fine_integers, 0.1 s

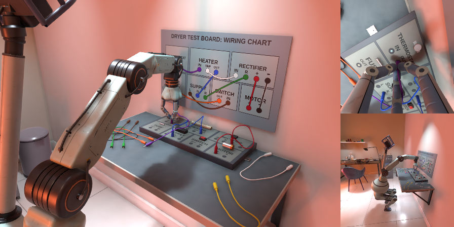R 613 165 64, 0 0 -100, 56 -83 0, 4, tips 0 -9 145, 10 4 145, -9 4 145. Base. Camera -222 -545 505, 71 61 -36, 66 -76 1
61262,16492,6382,30038,9162,-50,424,0,-930,14548,991,426,14540,-929,436,14530,0,0,0

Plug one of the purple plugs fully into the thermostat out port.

61259,16492,6782,30043,9166,-88,2111,0,-1930,14648,1691,1026,14640,-1575,883,14644,1,1,0
